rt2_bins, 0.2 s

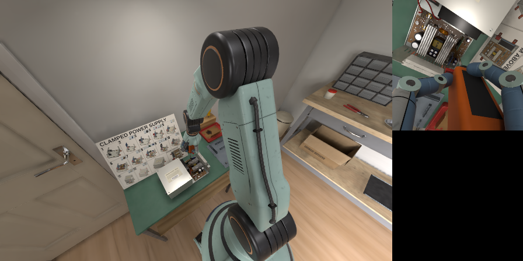R 409 -62 148, 6 2 -100, 100 0 6, 33, tips 0 -14 143, 28 6 145, -21 21 145. Base. Camera 32 165 769, 56 -39 -73, -57 -82 0

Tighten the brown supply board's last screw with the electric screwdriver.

0 128 128 128 128 128 128 223 128 128 128 128 128 128 128 128 128 128 128 128
